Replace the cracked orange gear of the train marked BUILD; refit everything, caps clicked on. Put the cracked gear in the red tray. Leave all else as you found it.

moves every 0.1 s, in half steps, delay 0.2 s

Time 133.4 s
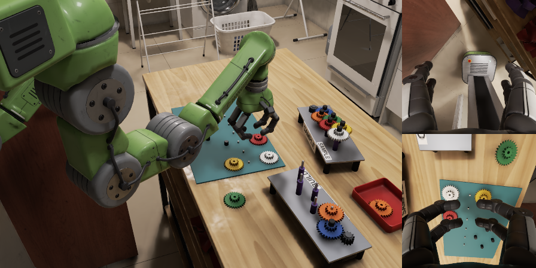C538 R527664462500600499409500459023t518480630i518519630m482518630r482482630e480625405 L409666473500600500590500456126t518574647i518426647m482426647r482574647e365631416

R436524590503474500500i500502502
R436524590503474500500
R436526590503474500500
R436526590503476500500
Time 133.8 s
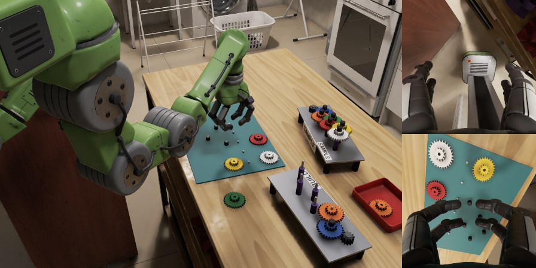C538 R513670481500600499418500442022t518480631i518519631m482519631r482481630e477626416 L409666473500600500590500456126t518574647i518426647m482426647r482574647e365631416

R437524591503476500500
R437524591503474500500
R437526588503474500500
R441526586504476499500
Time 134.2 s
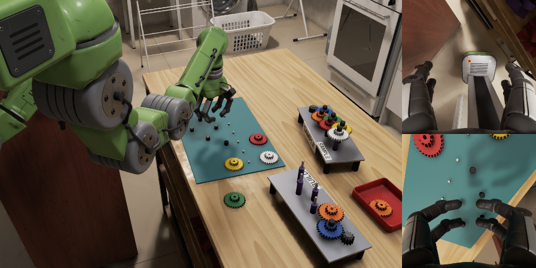C538 R500676500500600499430499428022t518480631i518519631m482519631r482481631e474623429 L409666473500600500590500456126t518574647i518426647m482426647r482574647e365631416

R449522574504480499500
R461516554503484500500
R477510532503490500500
hold
